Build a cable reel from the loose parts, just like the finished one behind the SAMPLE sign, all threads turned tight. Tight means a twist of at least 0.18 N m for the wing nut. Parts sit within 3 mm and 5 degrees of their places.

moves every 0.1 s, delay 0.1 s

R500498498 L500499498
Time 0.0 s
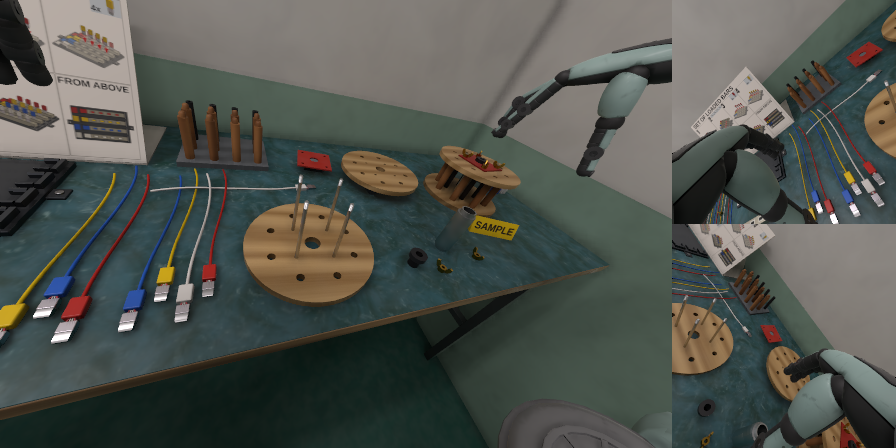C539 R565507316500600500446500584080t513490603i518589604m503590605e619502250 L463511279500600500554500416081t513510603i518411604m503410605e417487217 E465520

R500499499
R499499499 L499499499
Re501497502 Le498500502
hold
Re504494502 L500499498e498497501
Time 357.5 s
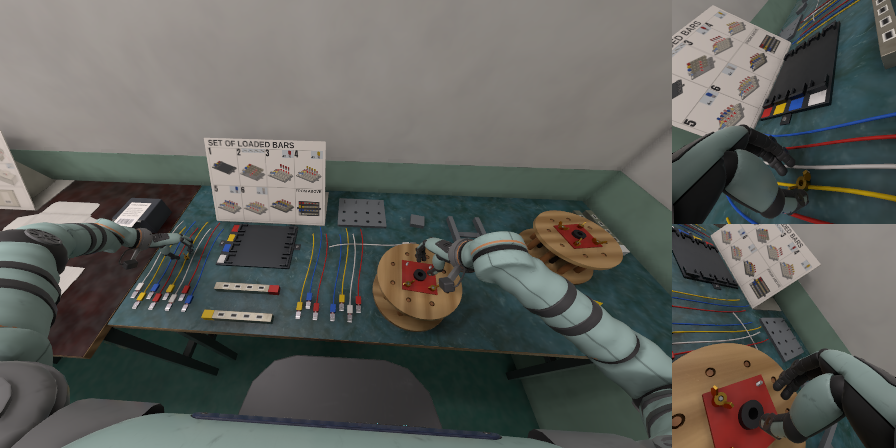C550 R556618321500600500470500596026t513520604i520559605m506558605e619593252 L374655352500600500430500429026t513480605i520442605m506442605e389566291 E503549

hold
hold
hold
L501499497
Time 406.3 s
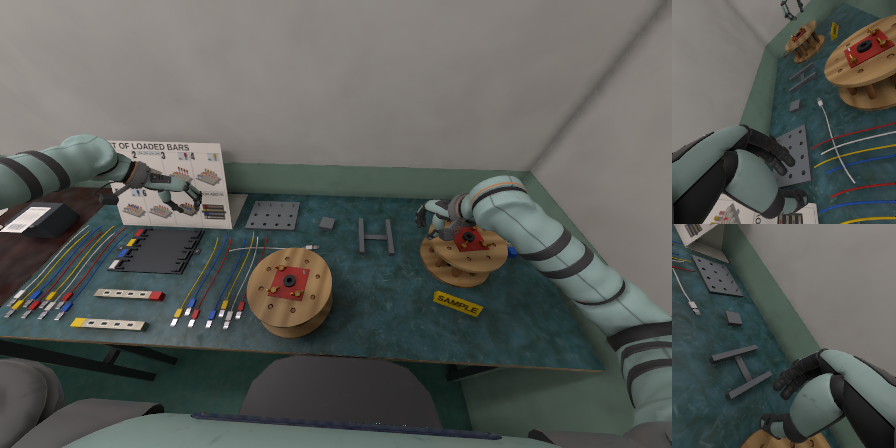C550 R556604338500600500470500596026t513520604i520559605m506558605e616585270 L399606359500600500411500455026t513480605i520441605m505441605e378541281 E503549

R501496499e504505509 L500496499e498508498
Re504506509 Le498509499
Re504505510 Le498510499
Re504505510 Le499511499
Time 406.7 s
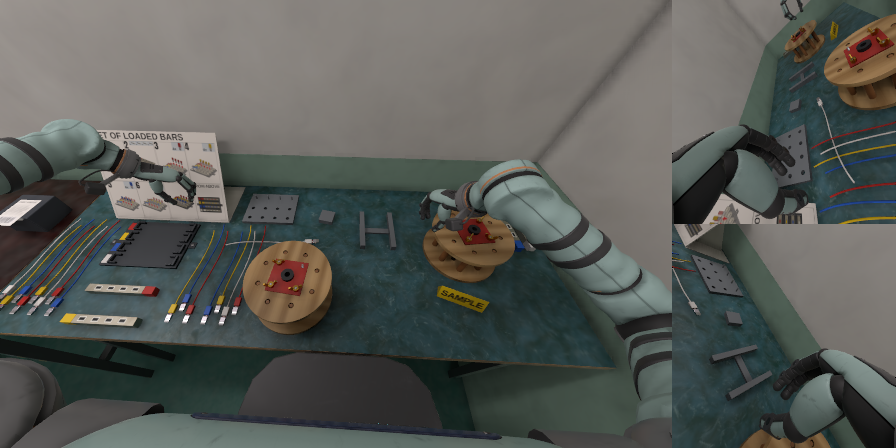C551 R556596336500600500470500596026t513520604i520559605m506558605e618581271 L399599357500600500411500455026t513480605i520441605m505441605e377538278 E503549

Re504505510 Le499512499
Re504504510 Le499511499
Re504504510 Le499511499
Re504504510 Le499512500
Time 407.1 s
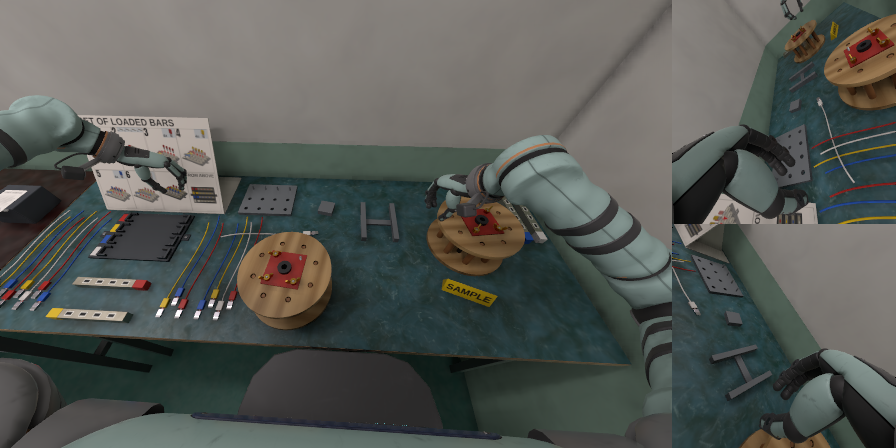C552 R556587333500600500470500596026t513520604i520559605m506558605e620574273 L399590354500600500411500455026t513480605i520441605m505441605e376533274 E503549

Re504504510 Le499513500
Re504504510 Le499514500
Re504504510 Le499514500
R500499499e503504510 Le500514501
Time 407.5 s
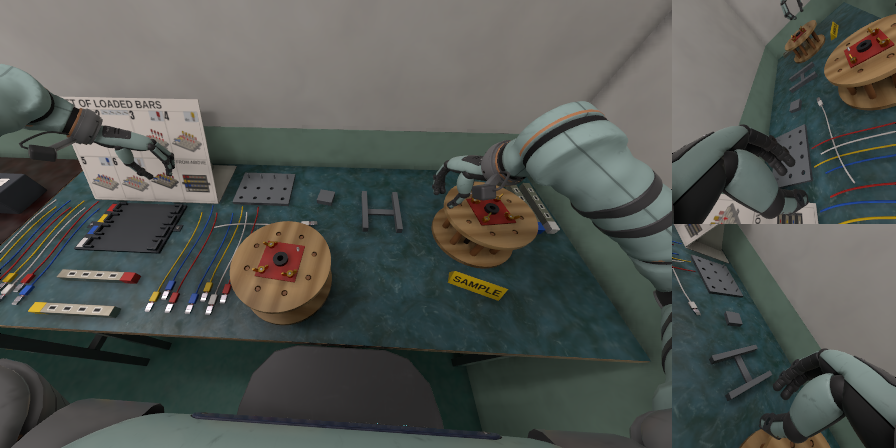C554 R556578329500600500470500596026t513520604i520559605m506558605e621566273 L398580350500600500411500455026t513480605i520441605m505441605e375529270 E503549

Re503504509 Le500514501
Re502504508 L501499499e500513502
Re502503506 Le500510502
R501499499e501503504 Le500508502
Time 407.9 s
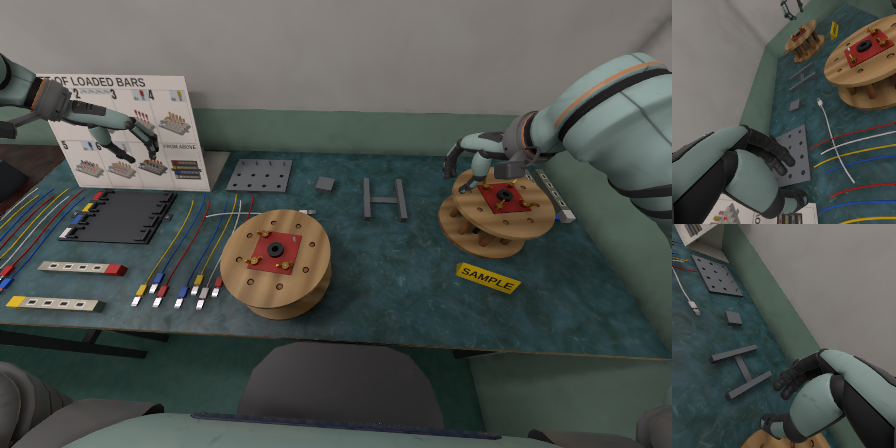C556 R556569325500600500470500596026t513520604i520559605m506558605e622558273 L398571346500600500411500455026t513480605i520441605m505441605e374526265 E503549

R501500499e500503503 L501499498e501506502
hold
hold
hold
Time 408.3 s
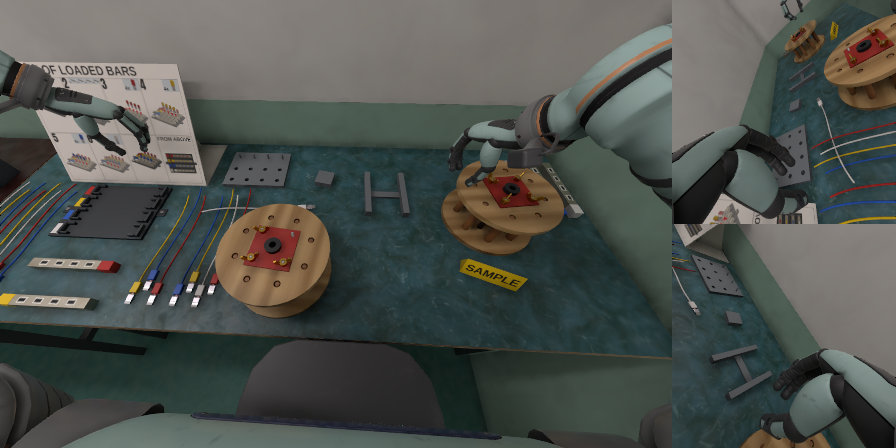C556 R556565323500600500470500596026t513520604i520559605m506558605e623555272 L398568344500600500411500455026t513480605i520441605m505441605e374524264 E503549

hold
hold
hold
B500504499
B501511498
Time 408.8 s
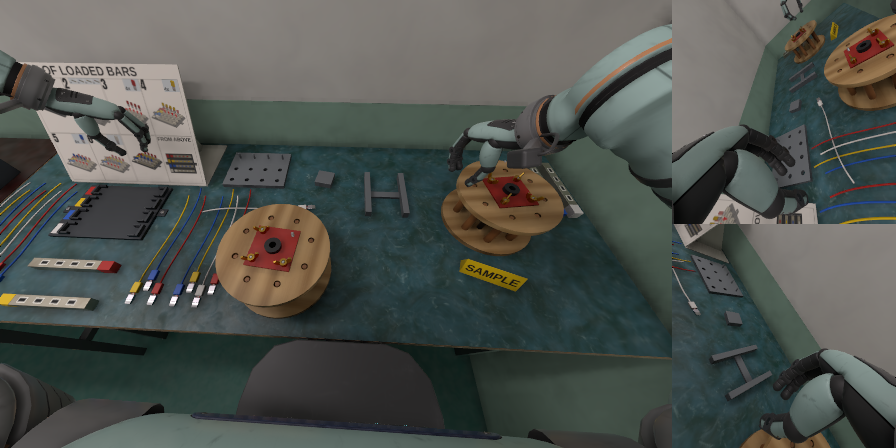C556 R556565324500600500470500596026t513520604i520559605m506558605e623555272 L398568345500600500411500455026t513480605i520441605m505441605e374525264 E503549

L498500499 B501519497
B502526495
R495498499 B502533494
B503539493
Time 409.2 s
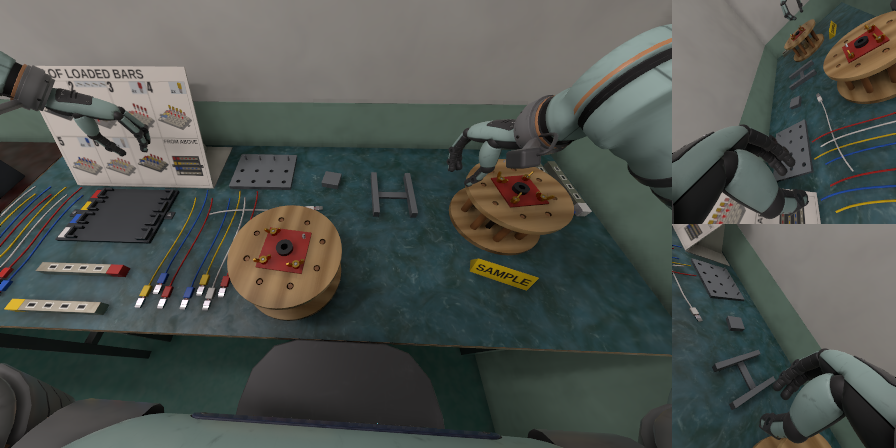C556 R555565324500600500470500596026t513520604i520559605m506558605e623555273 L398568345500600500411500455026t513480605i520441605m505441605e375525263 E503549

B503545491
B504550490
B504555489
B504559489
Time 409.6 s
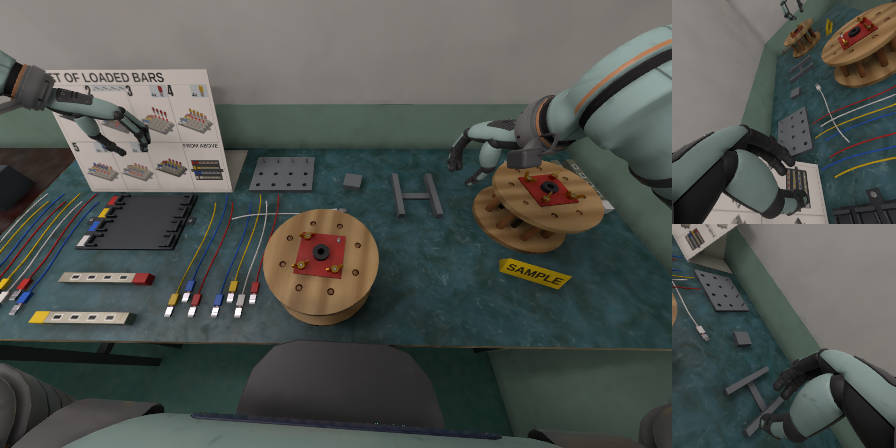C556 R556565324500600500470500596026t513520604i520559605m506558605e622555273 L398568345500600500411500455026t513480605i520441605m505441605e374525264 E503549

B504563488
B505566488
B505569487
B505570487
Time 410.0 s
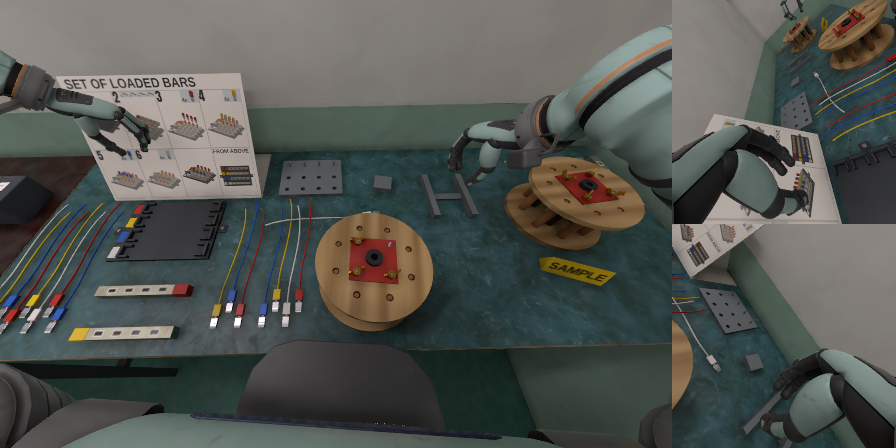C556 R556565324500600500470500596026t513520604i520559605m506558605e626555273 L398568345500600500411500455026t513480605i520441605m505441605e378525263 E503549

B505571486
B506571486
B506570487
B505568488
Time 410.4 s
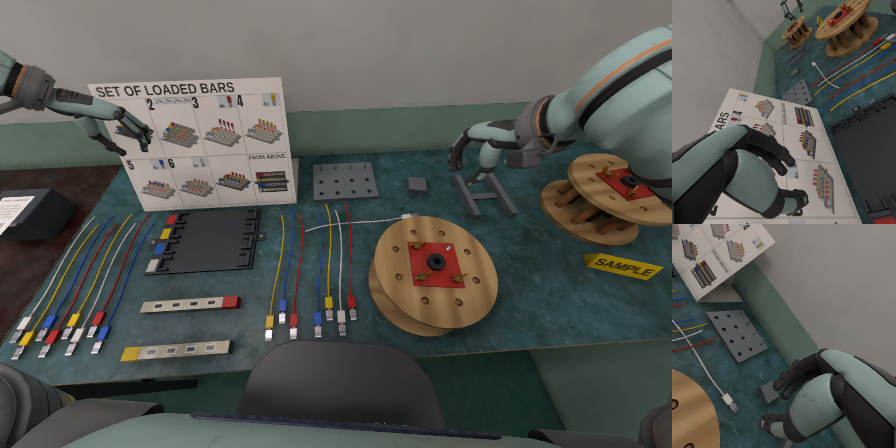C556 R556565324500600500470500596026t513520604i520559605m506558605e626555273 L398568345500600500411500455026t513480605i520441605m505441605e378525263 E503549

B504565488
B504562488
B505559488
B504555489
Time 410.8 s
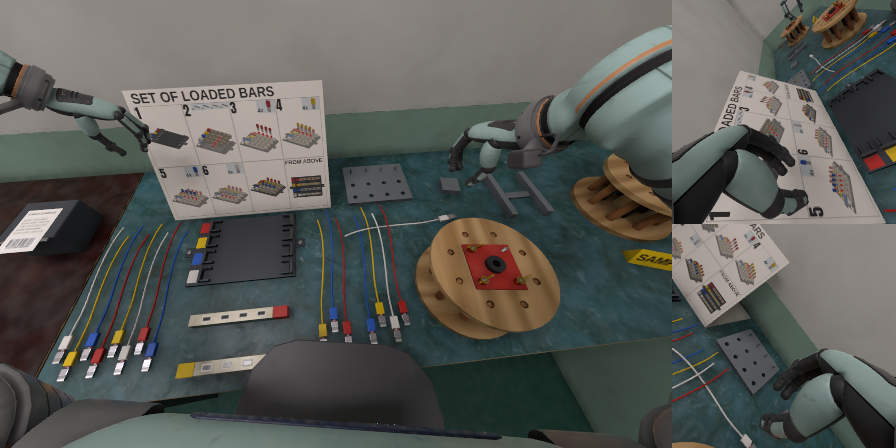C556 R556565324500600500470500596026t513520604i520559605m506558605e626555273 L398568345500600500411500455026t513480605i520441605m505441605e378525263 E503549

B503550491
B503544492
B503538493
B502531494
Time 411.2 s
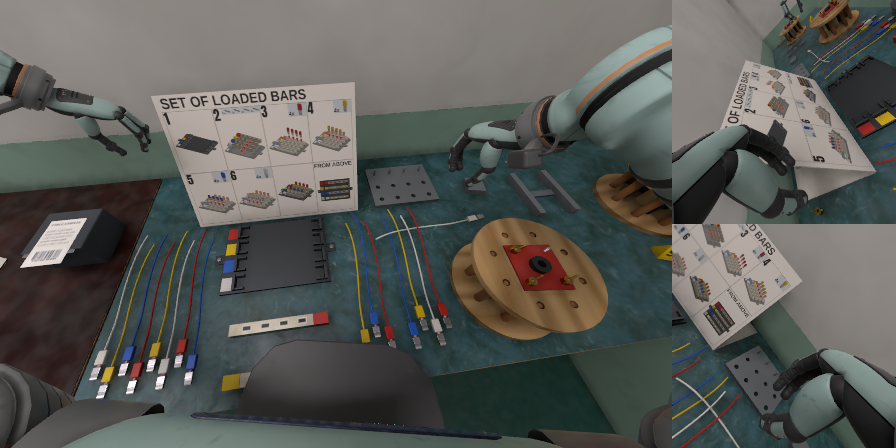C556 R556565324500600500470500596026t513520604i520559605m506558605e626555272 L399568345500600500411500455026t513480605i520441605m505441605e377525263 E503549

B502524495
B501517496
B501510498
hold
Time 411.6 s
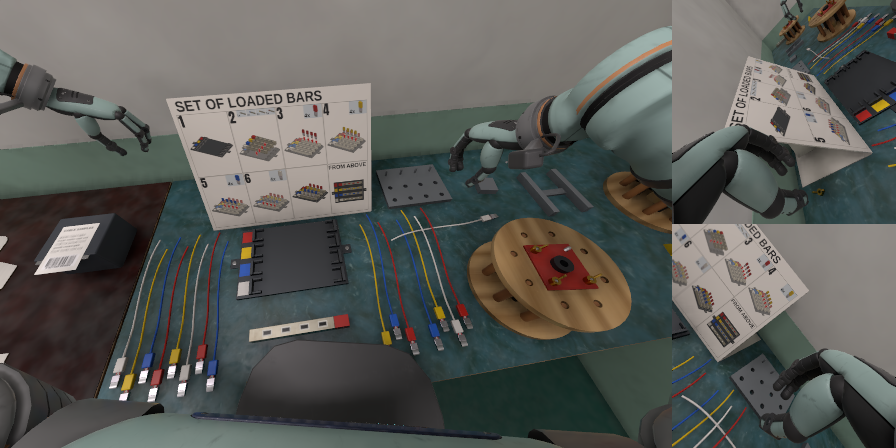C556 R556565324500600500470500596026t513520604i520559605m506558605e624555272 L399568345500600500411500455026t513480605i520441605m505441605e376524263 E503549

hold
hold
hold
hold
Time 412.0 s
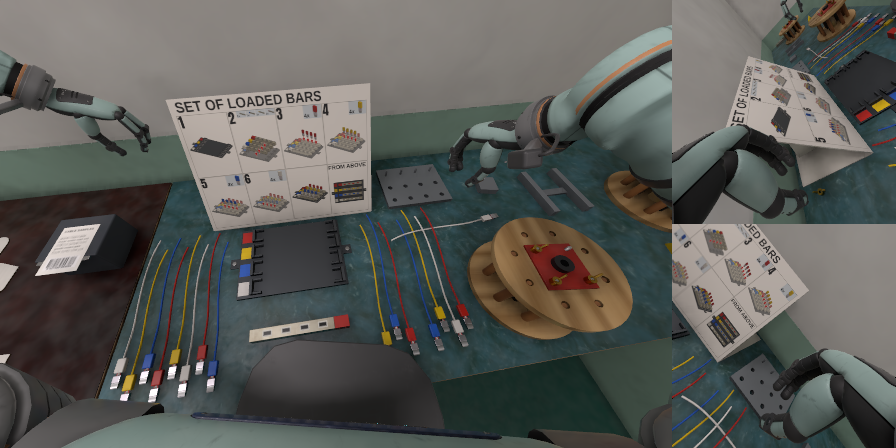C556 R556566324500600500470500596026t513520604i520559605m506558605e622555272 L398568345500600500411500455026t513480605i520441605m505441605e374525264 E503549

L499505499
L500513498
L502526497
L502538497
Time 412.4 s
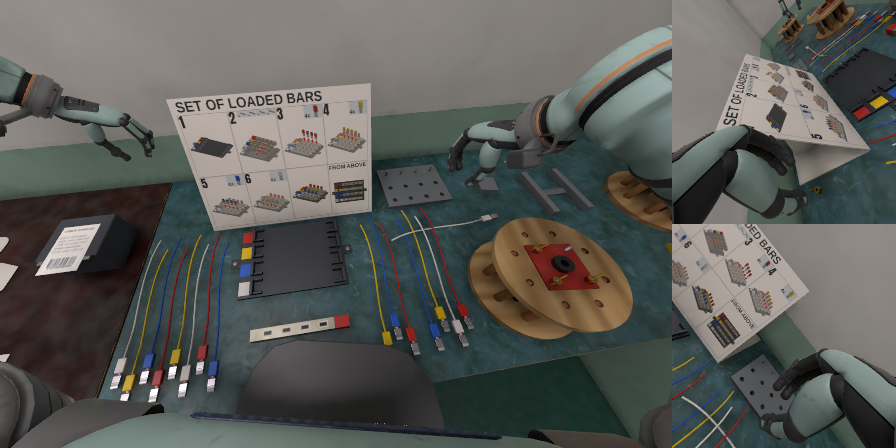C556 R556565324500600500470500596026t513520604i520559605m506558605e623555272 L398573344500600500411500455026t513480605i520441605m505441605e374525264 E503549

L501543497
L502541497
L501530497
L501518498
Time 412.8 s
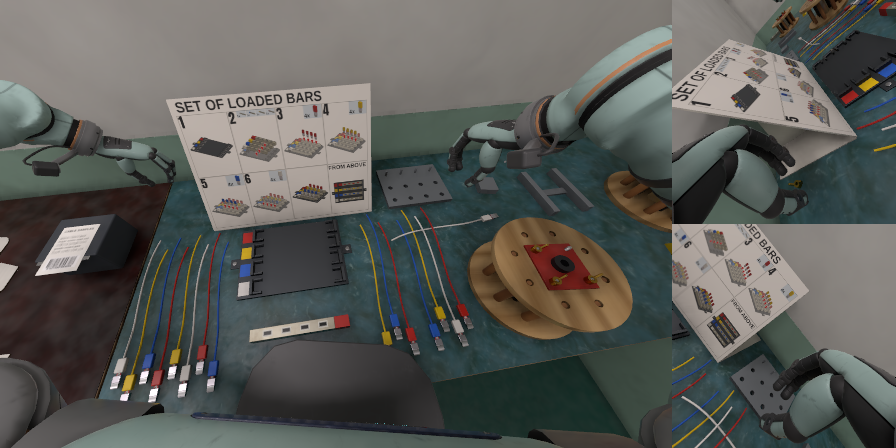C556 R556565324500600500470500596026t513520604i520559605m506558605e623555272 L399591344500600500411500455026t513480605i520441605m505441605e373530264 E503549

L501507498
hold
hold
hold
L503503504
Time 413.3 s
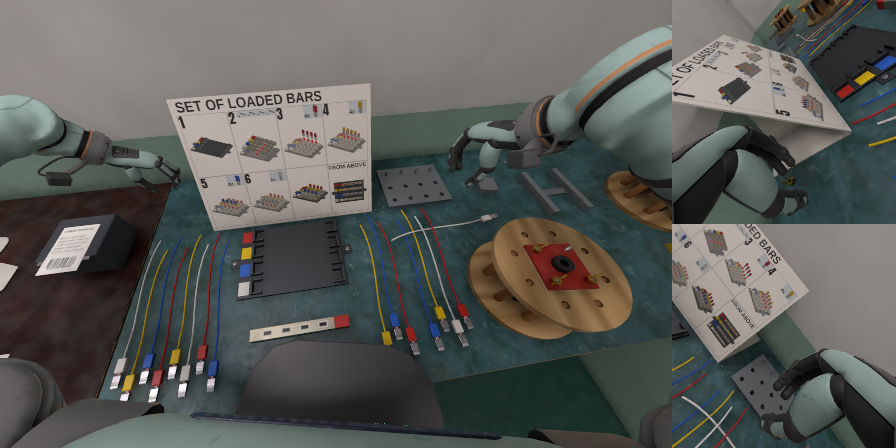C556 R556565324500600500470500596026t513520604i520559605m506558605e623555272 L399594343500600500411500455026t513480605i520441605m505441605e373532265 E503549

L506508510
L508512516500501500500
L510515521
L511516522500501500500
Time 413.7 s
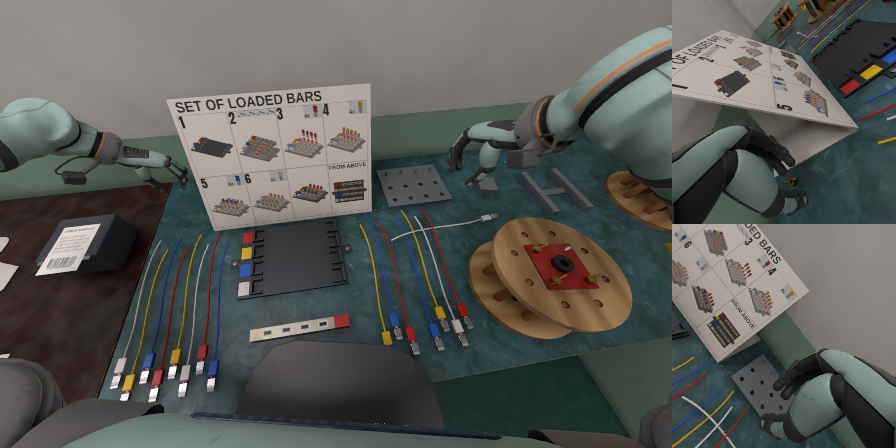C556 R556565324500600500470500596026t513520604i520559605m506558605e623555273 L401598348500600500410500456026t513480605i520441605m505441605e375535270 E503549

L512515521500502500500e513524523
L511514519e513526520
L509513517e513523517
L507510514e512519514
